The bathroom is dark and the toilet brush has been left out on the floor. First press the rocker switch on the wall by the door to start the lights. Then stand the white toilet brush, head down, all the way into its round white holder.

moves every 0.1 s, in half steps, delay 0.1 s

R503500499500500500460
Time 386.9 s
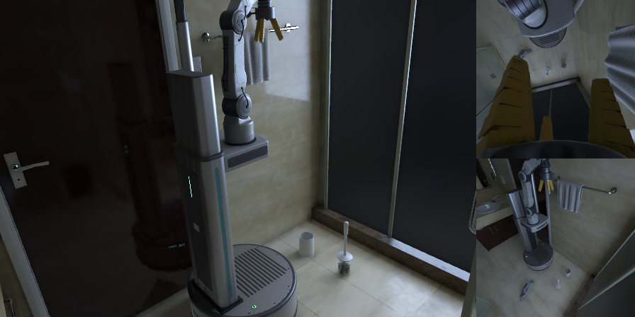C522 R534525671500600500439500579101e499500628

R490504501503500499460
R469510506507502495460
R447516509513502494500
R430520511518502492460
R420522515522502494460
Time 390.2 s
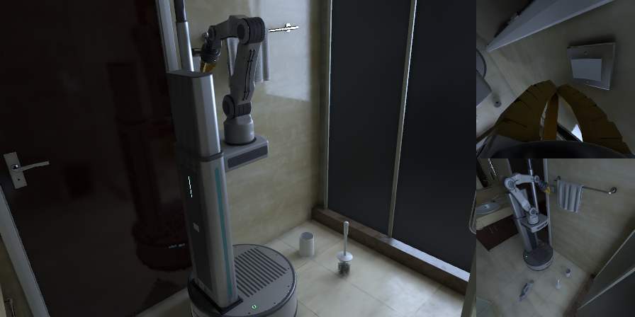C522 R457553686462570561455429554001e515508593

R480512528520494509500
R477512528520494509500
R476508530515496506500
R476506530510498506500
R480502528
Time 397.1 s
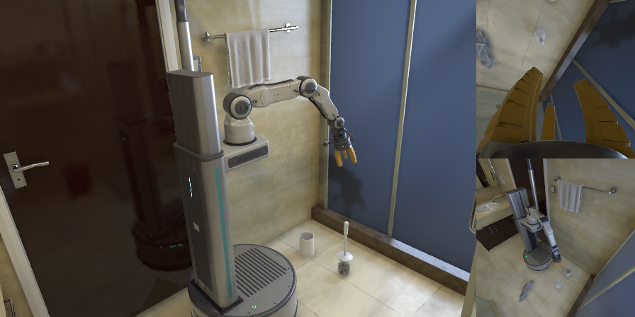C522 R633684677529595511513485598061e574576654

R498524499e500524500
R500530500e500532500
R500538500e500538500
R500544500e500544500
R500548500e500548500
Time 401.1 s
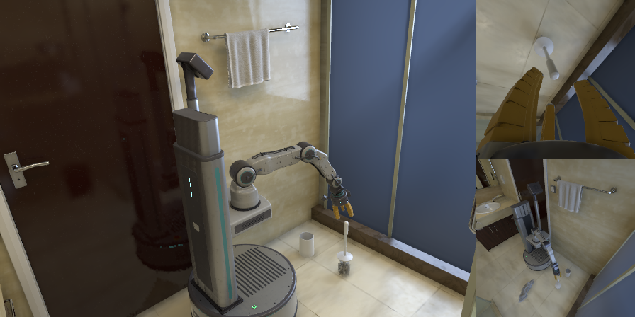C522 R633765677529595511513485598061e574657655

hold
hold
R502506501
R508526502
R516548504
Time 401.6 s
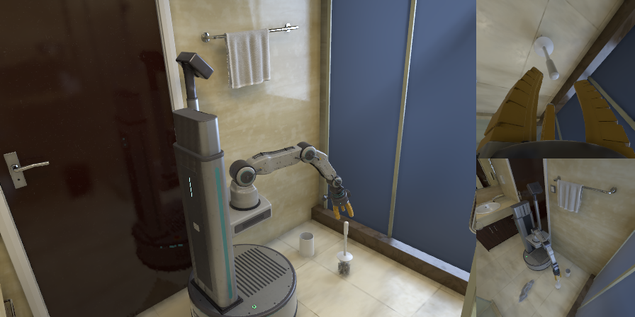C522 R633766677529595511513485598061e574658655

R518566505
R513572505
R508566502
R504556500
R500544500
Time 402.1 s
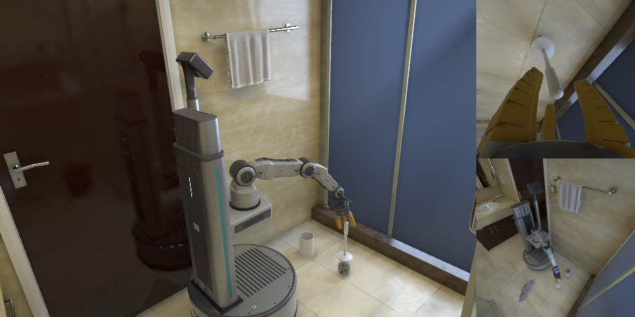C522 R636784678528595511513485598061e574678654

R500532500
R500516500
hold
hold
hold
R500500500501500498460
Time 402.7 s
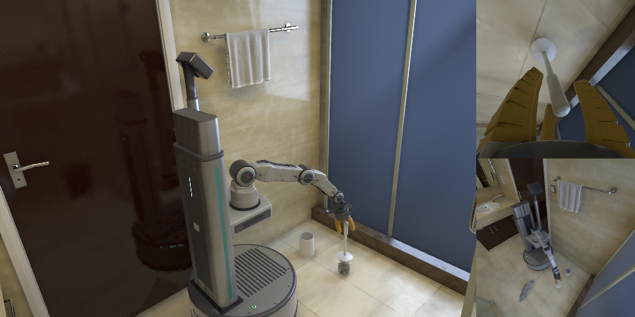C522 R636790678529595511513485598061e572688654

R500500500501500498460
R500500500500500500460
hold
R500500500500500500460
R500500500500500500460
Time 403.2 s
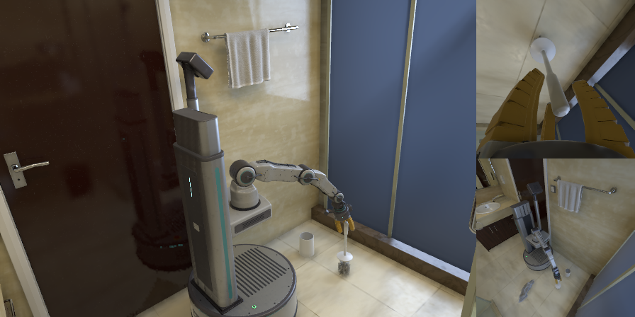C522 R636790679529595511513485598048e572688654

R498500499500500500460
R498498499500500500464
R500498500
hold
hold
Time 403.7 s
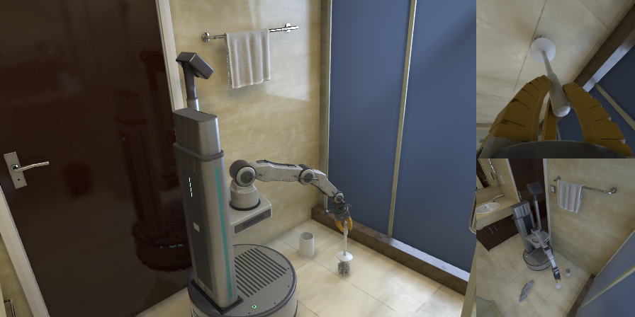C522 R636790678529595511513485598023e572687654

hold
R500488500
R498466503
R494440515500498500500
R486422529500494500500
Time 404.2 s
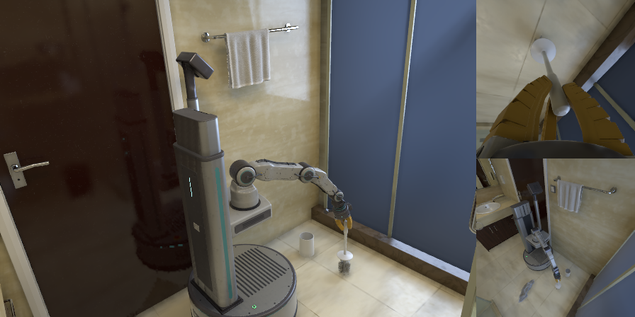C522 R636785679529595511513484598022e574678655

R478412538500492500500
R474410542499490502500
R470412549499490502500
R466414552500488500500
R457424559500486500500
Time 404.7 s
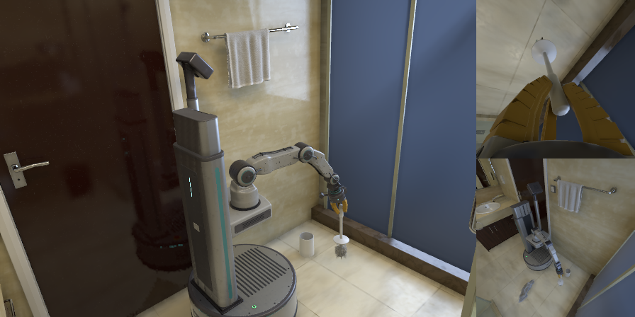C522 R629761691528595514504484599022e570653662

R447438564500484500500
R439460571499482502500
R433482577499482502500
R429500580500480500500
R430502582501478498500
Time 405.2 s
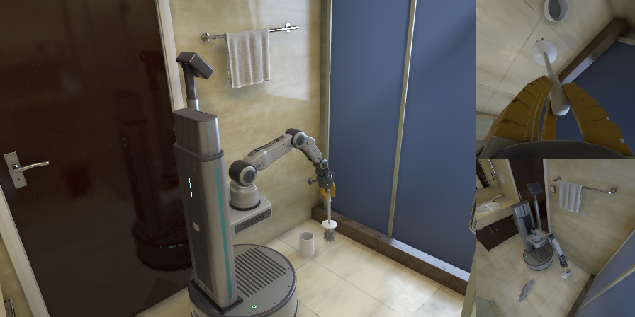C522 R615750707525595517490485598022e563643671

R432502579500480500500
R434502571500482500500
R437502558500484500500
R444500546500486500500
R454500536500488500500
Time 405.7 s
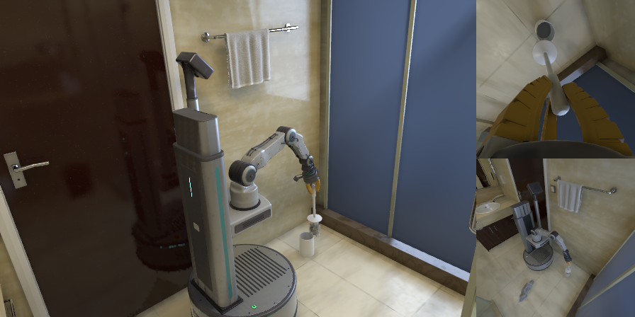C522 R597751727522595522472485595022e553643682

R465500526500492500500
R478500515500496500500
hold
hold
hold
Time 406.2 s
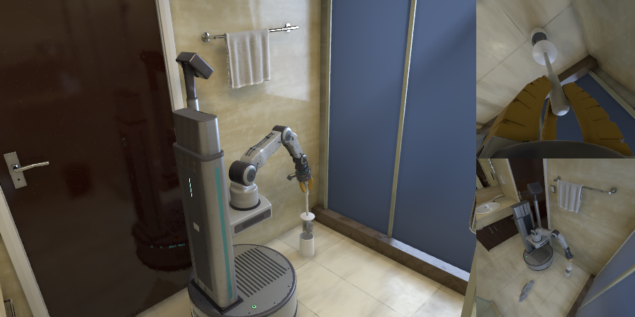C522 R589751733520595523466485593022e549643686

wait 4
R499498497499500502500
R499500497498502503500
R499502497498502503500
R499502497498502503500
hold
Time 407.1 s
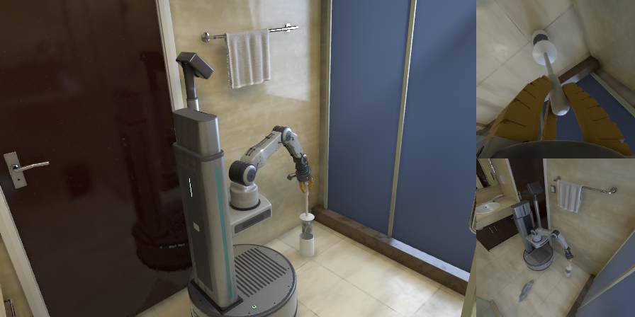C522 R589752733518596521467486593021e549643686

hold
hold
R495502497
R493506496
R495516497500498500500
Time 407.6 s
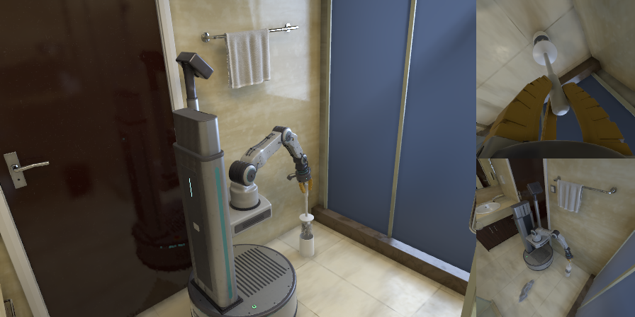C522 R588752733518596521467486593021e549644686

R498526499
R500538500
R500546500
R501562498
R501572498
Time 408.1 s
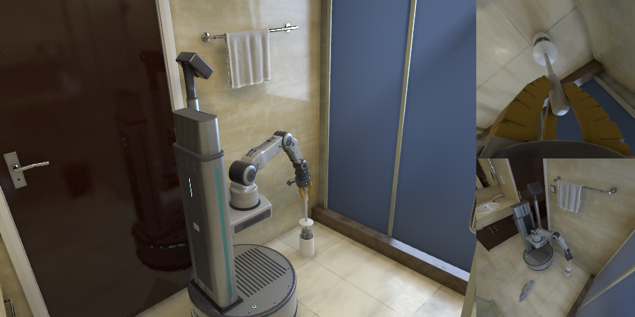C522 R588762733518596521467486593021e550651688

R499576497
R499572497
R499560497
R499546497
R501530498
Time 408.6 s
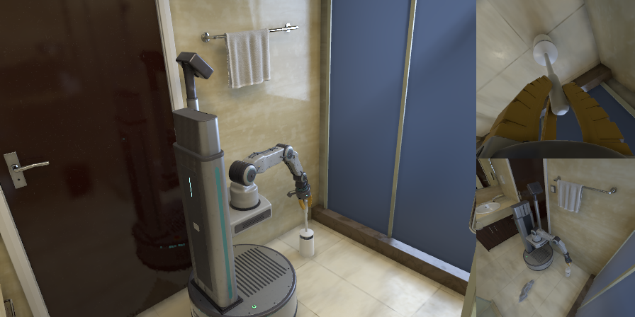C522 R588782732518596520467486593021e551669689

R501520498
R500508500
hold
hold
R501500498500500500523
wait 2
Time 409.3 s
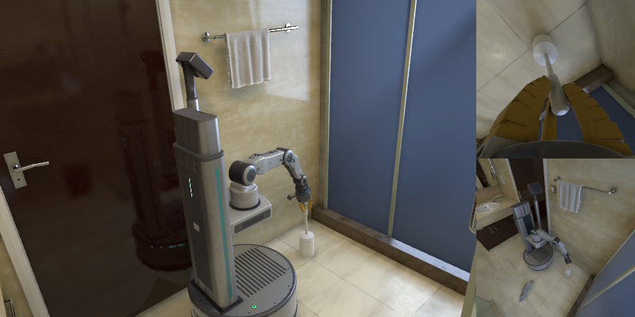C522 R588786732518596521467486593021e550675688

hold
hold
hold
hold
hold
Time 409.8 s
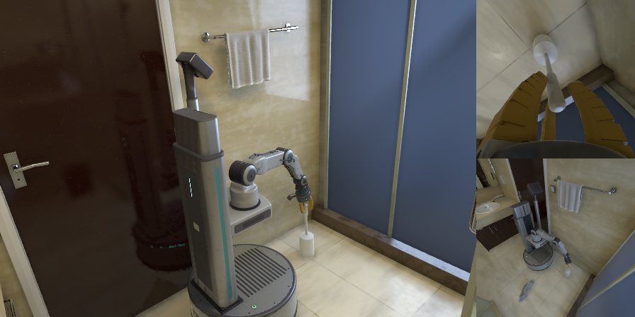C522 R588786732518596521467486593042e551675688

R502500501
R510500510
R518498522
R519498523
R515498518
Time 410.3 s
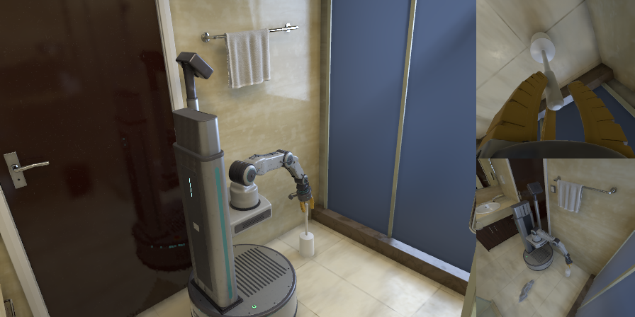C522 R591786735518596521467486593042e550678688

R505490503
R495474493
R488448484
R485426482
R492412491
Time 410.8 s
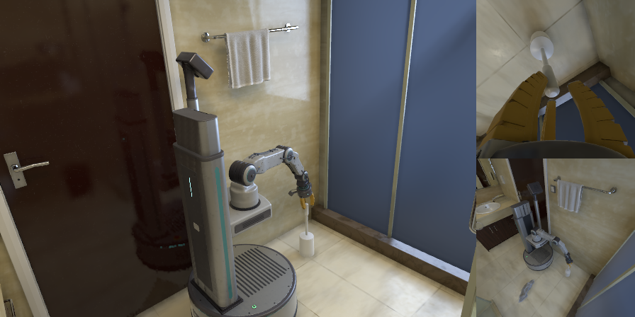C522 R590775734518596521467486593042e551666689

R498412499
R503428502
R504446505499502502500
R503472502
R502490501
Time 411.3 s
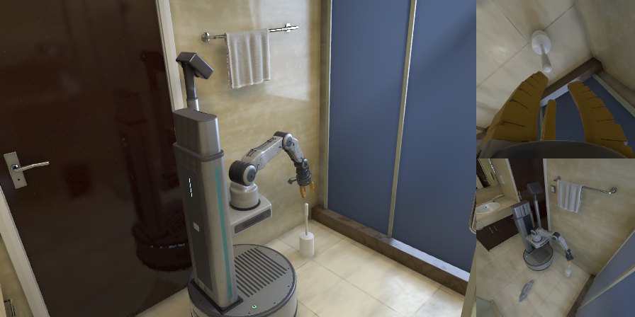C522 R590758735518596521468486594042e550651688

hold
hold
hold
hold
hold
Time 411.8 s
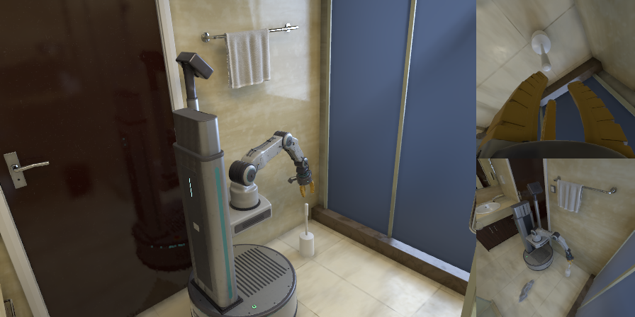C522 R590758735518596520468486594042e550651688

hold
hold
hold
hold
hold
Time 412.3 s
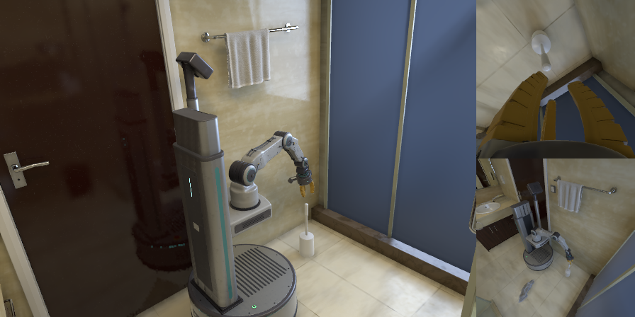C522 R590758735518596520468486594042e550651688

done
